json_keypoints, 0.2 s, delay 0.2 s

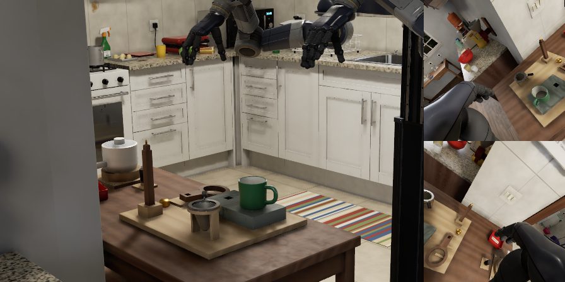R 511 -280 1264, 0 -1 -100, 100 0 0, 96, tips 15 -12 123, 21 106 124, 4 106 125, -13 107 122, -28 104 102. L 435 159 1292, 0 -1 -100, -100 0 0, 96, tips 15 12 123, 21 -106 124, 4 -106 125, -13 -107 122, -28 -104 102. Base. Camera 1602 1516 1525, -51 -83 -24, -85 53 -3
{"right": {"points": [510.6, -278.9, 1384.2, 452.8, -279.9, 1264.1, 568.8, -279.7, 1264.3], "thumb": [14.9, -12.0, 123.1], "index": [21.1, 105.6, 124.2], "middle": [3.9, 106.3, 125.3], "ring": [-12.5, 106.7, 121.6], "little": [-28.1, 104.4, 102.2]}, "left": {"points": [435.2, 159.8, 1411.9, 377.2, 159.2, 1291.9, 493.2, 159.2, 1291.9], "thumb": [15.1, 12.0, 123.1], "index": [21.1, -105.7, 124.2], "middle": [4.0, -106.2, 125.3], "ring": [-12.5, -106.9, 121.5], "little": [-28.1, -104.4, 102.2]}, "base": [0.0, 0.0, 0.000]}

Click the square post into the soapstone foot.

{"right": {"points": [515.1, -288.3, 1380.6, 456.8, -288.4, 1260.8, 572.8, -288.2, 1260.4]}, "left": {"points": [439.8, 150.3, 1411.7, 381.3, 150.5, 1291.9, 497.3, 150.5, 1291.5]}, "base": [59.8, -85.2, 0.083]}
